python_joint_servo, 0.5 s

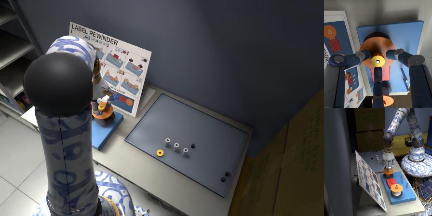R joints 22 16 39 113 -13 55 -102, 446 82 121, 0 0 -100, -58 81 0, 35, tips 0 -25 146, 22 13 146, -22 13 147. Torso joints 505. Camera -12 -192 756, 61 5 -79, 12 -99 4
arm.servo_j([0.377, 0.287, 0.678, 1.974, -0.220, 0.954, -1.781])
arm.gripper.move(0.035)
arm.move_thumb(0.000, -0.025, 0.146)
arm.move_index(0.022, 0.013, 0.146)
arm.move_middle(-0.022, 0.013, 0.147)
torso.move(0.505)

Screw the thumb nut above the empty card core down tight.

arm.servo_j([0.518, 0.325, 0.856, 1.980, -0.304, 0.961, -2.655])
arm.gripper.move(0.028)
arm.move_thumb(0.000, -0.020, 0.146)
arm.move_index(0.019, 0.011, 0.146)
arm.move_middle(-0.017, 0.010, 0.146)
